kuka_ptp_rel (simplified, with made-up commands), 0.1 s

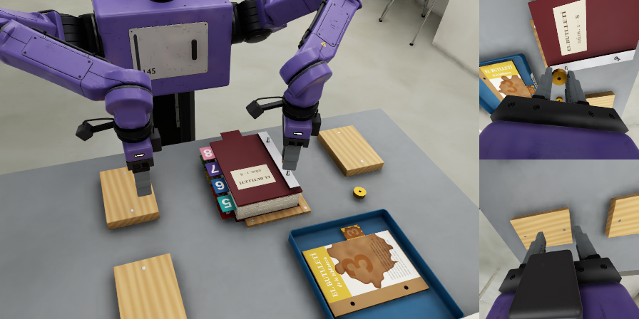R joints 133 36 54 107 -33 -90 -8, 470 -142 106, 0 0 -100, 100 0 0, 58. L joints 135 31 49 92 -25 -91 138, 526 165 135, 1 0 -100, -92 39 -1, 28. Torso joints 615. Base. Camera 1090 -183 726, -68 28 -68, 33 94 6

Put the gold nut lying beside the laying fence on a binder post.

L: PTP_REL {A1 -0.13, A2 0.28, A3 -0.35, A4 0.68, A5 -0.65, A6 0.88, A7 1.01}
L: GRIP(0.0)
